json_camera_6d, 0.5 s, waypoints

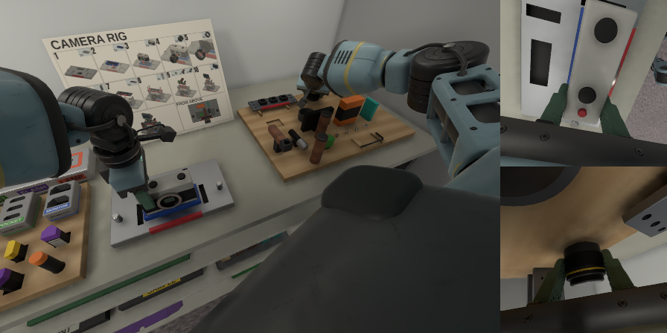R 243 -282 812, 26 -1 97, -93 -28 24, 50. L -225 62 466, 0 67 74, 38 69 -62, 42. Base. Head -42 48. Camera 465, 0 -67 -74
{"right": {"position": [0.243, -0.282, 0.812], "rotation": [-0.267, 0.960, 0.083, -0.929, -0.279, 0.244], "gripper": 0.050}, "left": {"position": [-0.225, 0.062, 0.466], "rotation": [0.926, -0.281, 0.254, 0.378, 0.686, -0.621], "gripper": 0.042}, "base": [0.000, 0.000, 0.000], "head": [-0.726, 0.840]}

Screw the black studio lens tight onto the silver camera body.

{"right": {"position": [0.243, -0.295, 0.797], "rotation": [-0.266, 0.961, 0.082, -0.929, -0.278, 0.242], "gripper": 0.041}, "left": {"position": [-0.225, 0.064, 0.468], "rotation": [0.926, -0.285, 0.249, 0.378, 0.685, -0.623], "gripper": 0.032}, "base": [0.000, 0.000, 0.000], "head": [-0.723, 0.840]}
